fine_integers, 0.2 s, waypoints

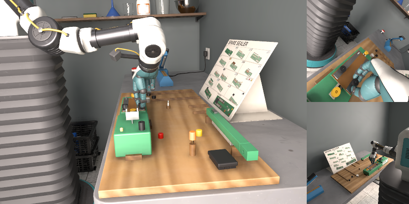R 463 -355 92, 0 0 -100, -12 99 0, 16, tips 15 31 124, 24 62 126, 6 61 125, -10 40 66, -22 39 60. Base. Camera 378 -1151 315, 15 95 -27, 99 -17 -5
46273,-35508,9174,-1940,31338,59,1570,1549,3082,12430,2391,6189,12569,630,6115,12514,-988,3988,6600,-2173,3868,5992,0,0,0

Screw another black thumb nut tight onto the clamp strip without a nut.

46112,-35584,9243,-2011,31385,-54,1292,1549,2982,12430,2386,6224,12562,630,5694,12510,-992,3992,6556,-2155,3870,5998,-19,11,6
